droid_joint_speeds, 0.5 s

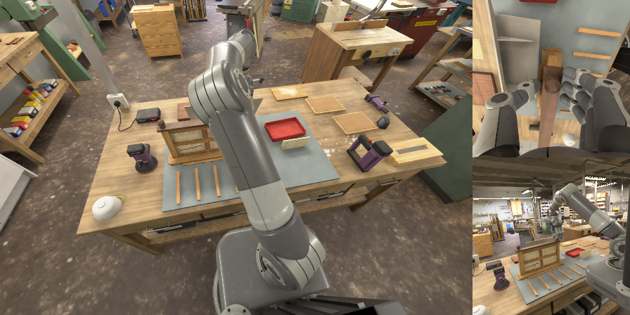R joints -30 43 -52 76 7 91 127, 690 -8 301, 0 0 -100, -100 -7 0, 39, tips 0 -32 176, 30 30 178, 0 30 178, -30 30 178. Torso joints 866. Base. Head -11 53. Camera 13 143 846, 59 -11 -80, -19 -98 0

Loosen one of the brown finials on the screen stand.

[-0.02, 0.02, -0.05, 0.00, 0.03, 0.02, 0.20, 0.81, 0.000, 0.011, 0.000, 0.000, -0.012, 0.000, 0.000, 0.001, 0.001, 0.000, -0.013, 0.000, 0.000, 0.000, 0.000, 0.000, 0.00, 0.00]
